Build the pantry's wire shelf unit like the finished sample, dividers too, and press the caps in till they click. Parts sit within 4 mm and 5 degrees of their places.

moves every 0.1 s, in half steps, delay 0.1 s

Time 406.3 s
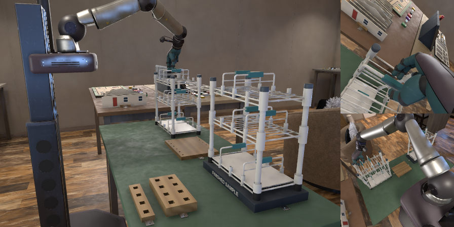C513 R502525665501600500464500593028t515525624i524568626m507568626r490540566l478539560e472442569

R501452486
R507440473
R518448442
R529466417
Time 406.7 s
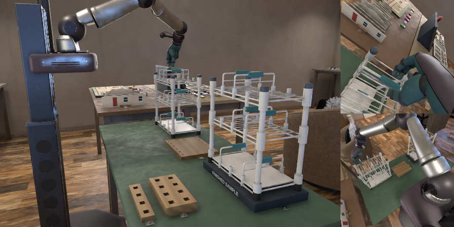C513 R503518663501600500464500593028t515525624i524568626m507568626r490540566l478539560e471439568

R532498407500500502500
R529520419
R518534446
R509536469
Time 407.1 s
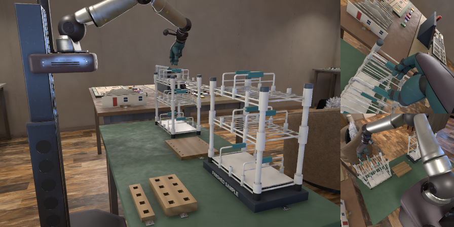C513 R508517650500600500465500594028t515525624i524568626m507568626r490540566l478539560e471436559

R501526486
hold
R498504498
hold
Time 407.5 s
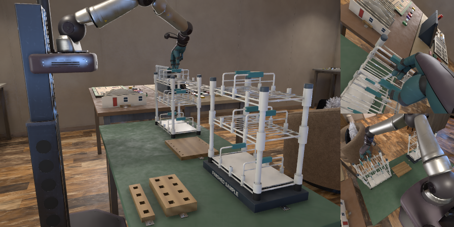C513 R508521648500600500464500593028t515525624i524568626m507568626r490540566l478539560e472439556

hold
R500506498
R500514498
R500520498
R498518498
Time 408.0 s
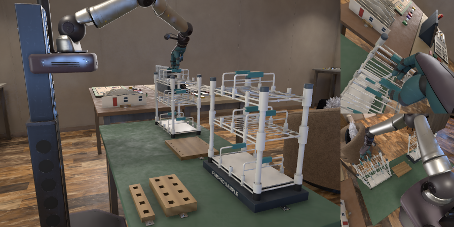C513 R509523648500600500464500593028t515525624i524568626m507568626r490540566l478539560e473439557

R498516498
R498512498
hold
hold
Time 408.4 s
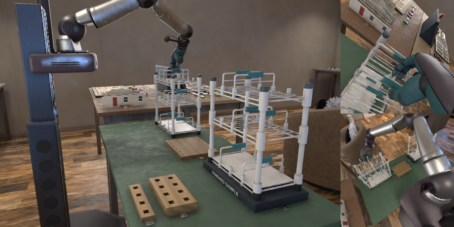C513 R509525648500600500464500593028t515525624i524568626m507568626r490540566l478539560e473441557

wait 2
Rt500506500i500494500m500494500
hold
Rt500505500i500494500m500494499
Rt500504500i500494500m500493499
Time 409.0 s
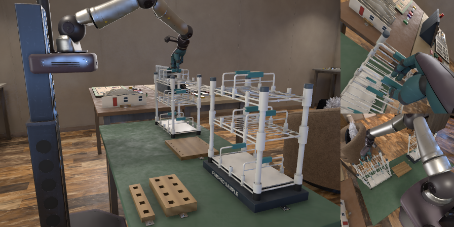C513 R509526648500600500464500593020t515529624i524564626m507564626r490540566l478539560e473441557

Rt500504500i500494500
Rt500504500i500493500m500495500
Rt500499500i500493500m499500500
Rt500502499i499498499m500499499
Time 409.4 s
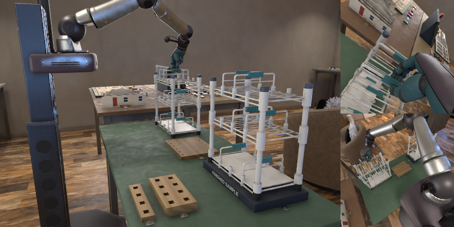C513 R509526648500600500464500593010t515533625i524558626m507558625r490540566l478539560e473441557

Rr500500499l501500499
hold
Ri500500499r500500499
hold
